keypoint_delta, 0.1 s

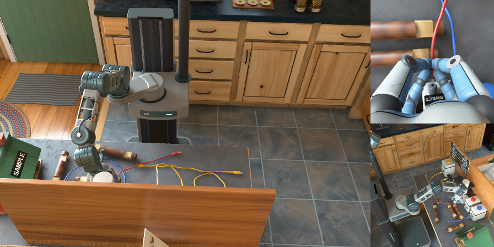R -302 1337 873, 17 98 11, 67 -3 -75, 7, tips 0 -10 158, 9 0 157, 0 16 155, -15 0 155. Base. Camera 1401, 1 73 68, 100 -1 0

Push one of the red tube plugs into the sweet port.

R500502490504500495495500506t500532476i458500463m500464472r537500471
